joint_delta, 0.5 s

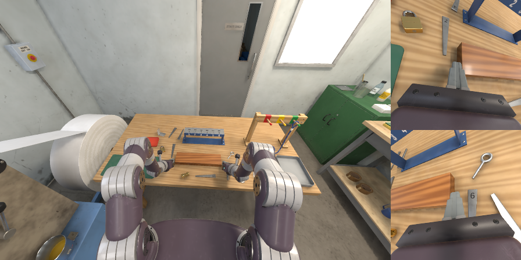R joints 9 48 49 78 152 46 22, 552 -185 885, 73 23 -64, 9 -96 -25, 0. L joints 10 54 39 82 146 46 23, 562 190 886, 72 -28 -64, -14 -96 26, 0. Torso joints 821. Base. Camera 28 3 1703, 73 3 -69, 4 -100 0

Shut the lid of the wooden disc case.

R551249641631455520491540 L559306563679462536470540 T497 B500500500
